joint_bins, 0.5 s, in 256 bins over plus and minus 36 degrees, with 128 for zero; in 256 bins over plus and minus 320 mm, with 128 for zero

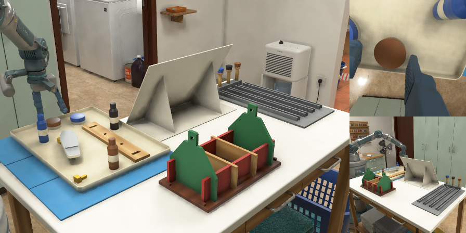R joints -46 60 66 0 54 -35, 518 500 921, -1 -1 -100, -99 17 0, 68. Torso joints 264. Base. Camera -49 -788 1513, 63 66 -41, 72 -69 -1

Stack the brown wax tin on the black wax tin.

129 137 125 128 122 127 192 128 128 128 128
